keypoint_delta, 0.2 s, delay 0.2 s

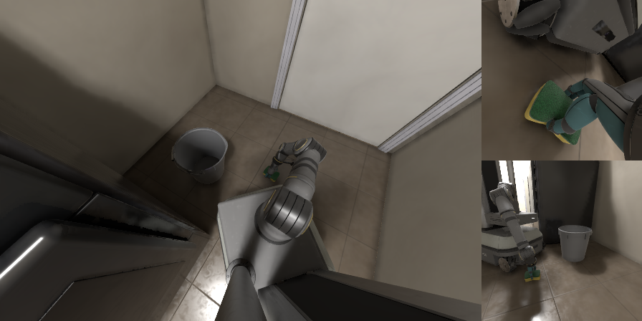R 197 950 432, 7 99 11, -72 13 -68, 39, tips 11 12 105, 17 63 106, 3 64 106. Camera 968, 0 87 49, 100 0 0

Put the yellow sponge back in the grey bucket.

R444493439490501490510498509t502507500i500496499m500496499
